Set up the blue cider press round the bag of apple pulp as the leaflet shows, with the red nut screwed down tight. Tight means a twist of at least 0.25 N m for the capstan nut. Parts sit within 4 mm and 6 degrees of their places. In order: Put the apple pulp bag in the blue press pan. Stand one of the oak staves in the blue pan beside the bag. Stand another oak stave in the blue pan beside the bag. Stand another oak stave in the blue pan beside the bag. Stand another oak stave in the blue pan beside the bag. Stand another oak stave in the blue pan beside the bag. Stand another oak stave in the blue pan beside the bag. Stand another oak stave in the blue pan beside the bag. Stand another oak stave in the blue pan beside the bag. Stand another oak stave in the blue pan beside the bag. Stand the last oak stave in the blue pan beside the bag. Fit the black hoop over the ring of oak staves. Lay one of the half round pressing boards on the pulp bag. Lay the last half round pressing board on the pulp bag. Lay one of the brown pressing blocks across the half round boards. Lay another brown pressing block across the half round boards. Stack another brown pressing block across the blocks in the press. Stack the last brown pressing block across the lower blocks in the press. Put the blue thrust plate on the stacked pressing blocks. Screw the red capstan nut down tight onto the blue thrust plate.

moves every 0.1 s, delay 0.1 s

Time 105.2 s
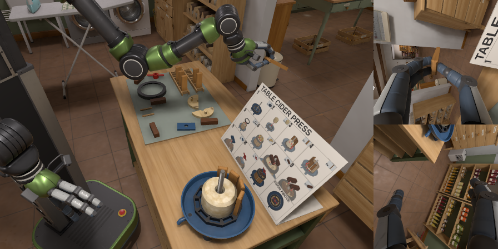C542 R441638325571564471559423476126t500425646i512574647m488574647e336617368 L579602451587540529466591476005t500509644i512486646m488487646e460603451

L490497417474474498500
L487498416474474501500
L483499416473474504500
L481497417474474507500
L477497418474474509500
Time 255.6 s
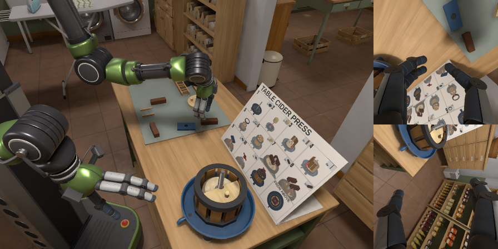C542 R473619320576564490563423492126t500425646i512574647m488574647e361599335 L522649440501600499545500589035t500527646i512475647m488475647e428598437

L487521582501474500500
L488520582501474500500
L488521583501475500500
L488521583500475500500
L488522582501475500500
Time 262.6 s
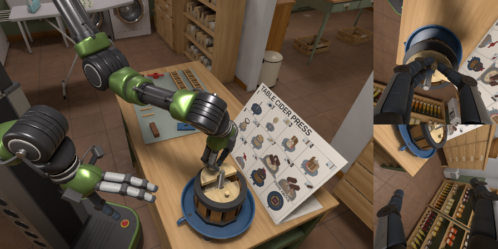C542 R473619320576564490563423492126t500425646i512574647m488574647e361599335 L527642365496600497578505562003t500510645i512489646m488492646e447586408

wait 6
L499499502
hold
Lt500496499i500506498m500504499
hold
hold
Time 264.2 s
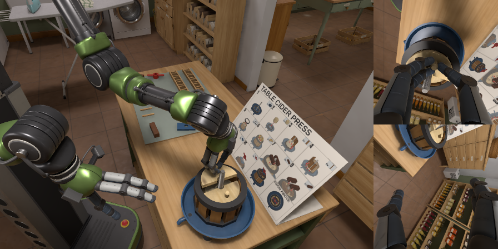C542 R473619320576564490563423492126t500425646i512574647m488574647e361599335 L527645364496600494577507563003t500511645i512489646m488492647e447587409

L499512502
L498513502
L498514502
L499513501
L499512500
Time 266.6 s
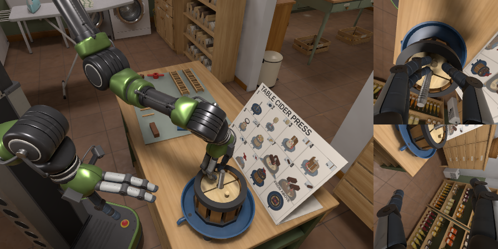C542 R474619320576564490563423492126t500425646i512574647m488574647e361599335 L527647364496600493577507564019t500520646i512483647m488483647e447587409

L499484500
hold
L499497500t500499500
hold
L499499501
L499497501t500504500i500496500m500496500
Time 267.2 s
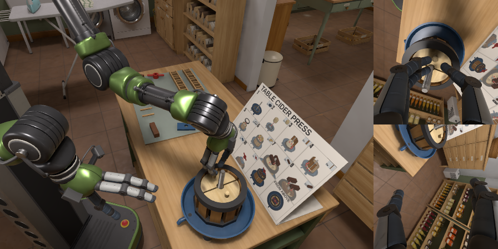C542 R473619320576564490563423492126t500425646i512574647m488574647e361599335 L527643364496600493577507564017t500518646i512483647m488483647e447587409

L501488502497496500500t500512500i500488500m500488500
L503477503493491499500t500520500i500480500m500480500
L507473506486480497500t500525500i500474500m500475500
L511475509479469495500t500527500i500472500m500472500
L514484513474460493500t500525500i500474500m500475500
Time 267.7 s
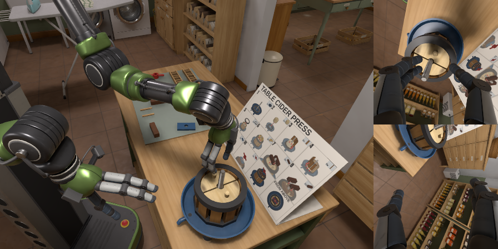C542 R473619320576564490563423492126t500425646i512574647m488574647e361599335 L529636365501598480564514575069t500544646i512457647m488457647e446588412

L515491516472456492500t500516499m500483499
L515497518473454490500
L514500519474454489500t500503499
L514501521475453488500
L514502524476454489500
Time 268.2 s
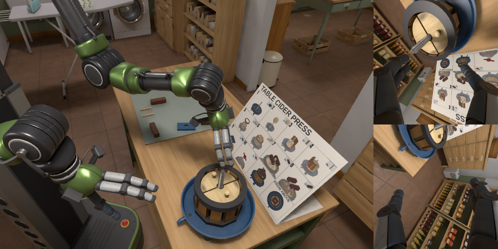C542 R473619320576564490563423492126t500425646i512574647m488574647e361599335 L536634371535583456513542590102t500560645i512441647m488441646e440593421

L513502526477454489500
L513501529478455490500
L511502532479456491500
L510501535479457491500
L509503537479458492500
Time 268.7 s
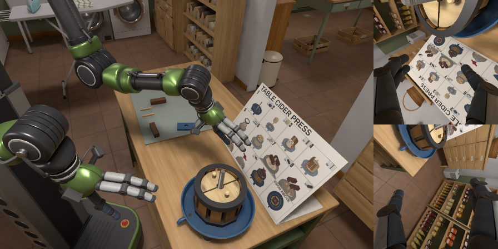C542 R473619320576564490563423492126t500425646i512574647m488574647e361599335 L543635383570563467470569566103t500561645i512440647m488441646e432597427

L507503539480458493500
L506504540480459495500
L504506541480460496500
L503507541480461496500
L502509542480461497500
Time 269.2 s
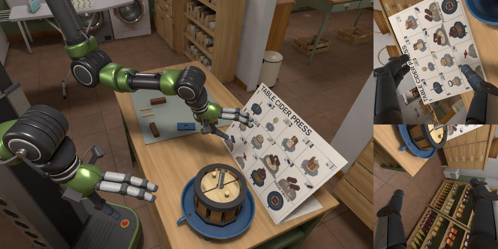C542 R473619320576564490563423492126t500425646i512574647m488574647e361599335 L547636400586552497450584519103t500561645i512440647m488441646e428598431

L500510542480461497500
L499511542480462497500
L497513542480462497500
L496514542480462496500
L494515542480462496500
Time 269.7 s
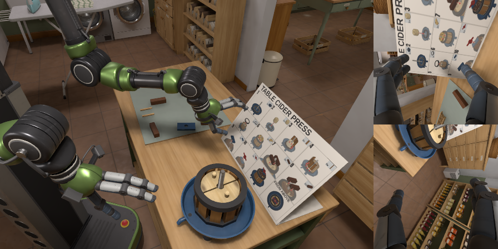C542 R473619320576564490563423492126t500425646i512574647m488574647e361599335 L547641417581552528457584468103t500561645i512440647m488441646e427598433

L493516542480461495500
L492517541480461495500
L491518540480460496500
L490519539479459496500
L489519538479459497500
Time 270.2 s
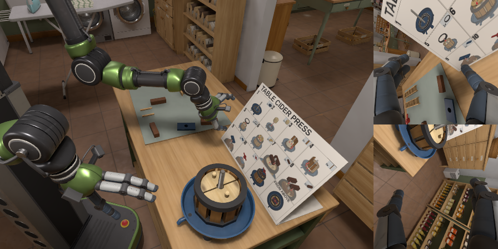C542 R473619320576564490563423492126t500425646i512574647m488574647e361599335 L544649435561560552491571430103t500561645i512440647m488441646e427598435

L489520537478458497500
L489519535478457497500
L489519533477456497500
L489518531476455497500
L489517530476455497500
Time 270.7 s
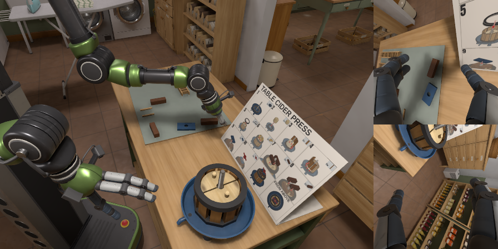C542 R474619320576564490563423492126t500425646i512574647m488574647e361599335 L539657449528577558540545420103t500561645i512440647m488441646e431598437

L490516528475454498500
L491514525475453497500
L492513523474453497500
L493512521474453495500
L493513520474453494500
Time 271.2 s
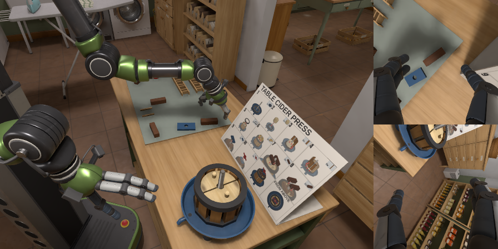C542 R474619320576564490563423492126t500425646i512574647m488574647e361599335 L536664459499594535586519452103t500561645i512440647m488441646e435596441

L493516519474453492500
L494519517476456491500
L495524512481465491500
L496527508487477493500
L497521504494488496500
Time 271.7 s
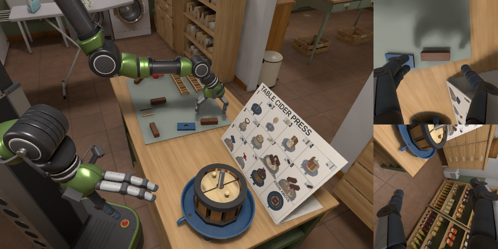C542 R473619320576564490563423492126t500425646i512574647m488574647e361599335 L534673465499600502600501503103t500561645i512440647m488441646e435596445

hold
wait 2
L499499499500500500500
hold
L499499500
hold
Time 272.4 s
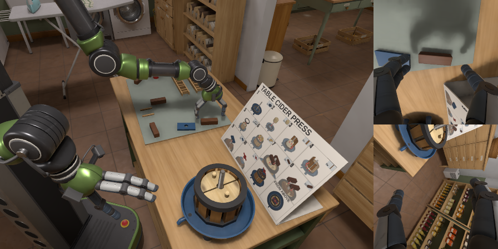C542 R474619320576564490563423492126t500425646i512574647m488574647e361599335 L534676465500600500600500507103t500561645i512440647m488441646e435596445

hold
L499505499t500494500i500504499m500506500
L499512499
L499517499i500504500m500506500
L499517499t500494500i500505500m500506500
L499512500t500494500i500506500m500506500
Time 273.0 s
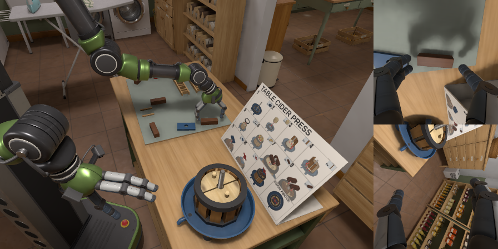C542 R474619320576564490563423492126t500425646i512574647m488574647e361599335 L534681465500600500600500507091t500554645i512445647m488447646e437596446

L499508500t500494500m500506500
Lt500494500i500505500m500506500
Lt500494500i500506500m500506500
Lt500494500i500506500m500506500
Lt500500501i500505500m500501500
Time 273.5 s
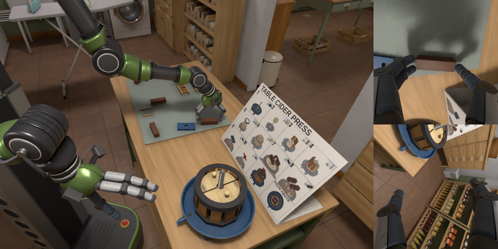C542 R473619320576564490563423492126t500425646i512574647m488574647e361599335 L534683465500600500600500507077t500548646i512453646m488453646e437595446

Lt500497500i500502500m500502500
Lt500493500i500504500m500505500
Lt500489499i500506500m500507500
Li500507500m500508500
Lt500490499i500508500m500509500
L499499499t500490500
hold
L499499498
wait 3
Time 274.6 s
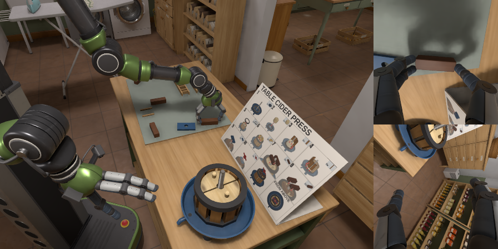C542 R474619320576564490563423492126t500425646i512574647m488574647e361599335 L534683465500600500600500507075t500546645i512453646m488454646e437595446

L499488500
L499477498
L499467491500503499500
L499464480500507499500
L500463461500513499500
L501464444500519500500
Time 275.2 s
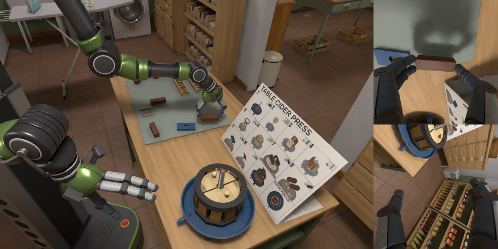C542 R474619320576564490563423492126t500425646i512574647m488574647e361599335 L534674462501600500600499504075t500546645i512453646m488454646e434597444

L502466431500523500500
L502469425500526499500
L503470422500526499500
L503470421500527499500
L503470421499526500500
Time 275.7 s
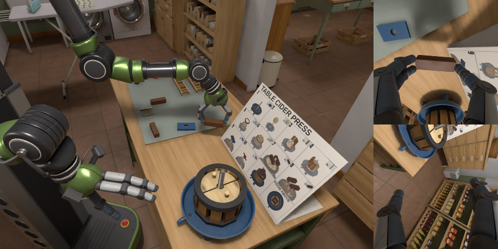C542 R474619320576564490563423492126t500425646i512574647m488574647e362599335 L534660433502600501596499471075t500546645i512454646m488454646e430598438

L502470421499526500500
L502470421499526500500
L502471421499526500500
L503470420499526501500
L503471421500526501500
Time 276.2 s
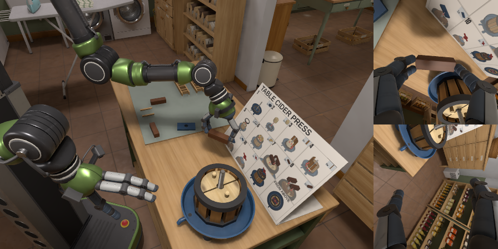C542 R474619320576564490563423492126t500425646i512574647m488574647e361599335 L535648401502600500578498438075t500546645i512454646m488454646e437595431

L503470421500526501500
L502471422500526501500
L502475427499525501500
L502481435500523501500
L501492450500518501500
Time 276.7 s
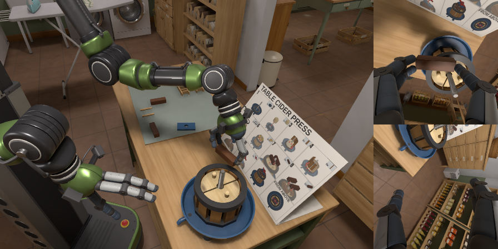C542 R474619320576564490563423492126t500425646i512574647m488574647e361599335 L536637369501600500551500414075t500546645i512454646m488454646e449589419

L500502464500512500500
L499514480499507500500
L499520491
L499517498
hold
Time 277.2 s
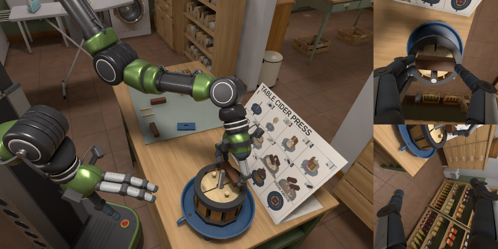C542 R473619320576564490563423492126t500425646i512574647m488574647e361599335 L536641357500600500538500408075t500546645i512454646m488454646e453585414

L499503501
hold
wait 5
L500499501
hold
hold
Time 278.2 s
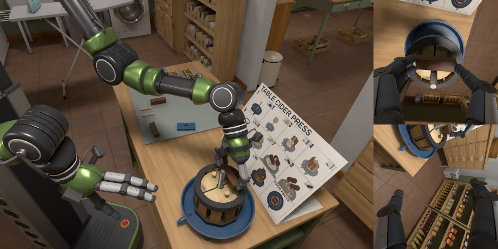C542 R473619320576564490563423492126t500425646i512574647m488574647e361599335 L536642357500600500538500408075t500546645i512454646m488454646e453585415

L499499501
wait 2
L499503502
L498507502500501500500
L498511503
L498513502
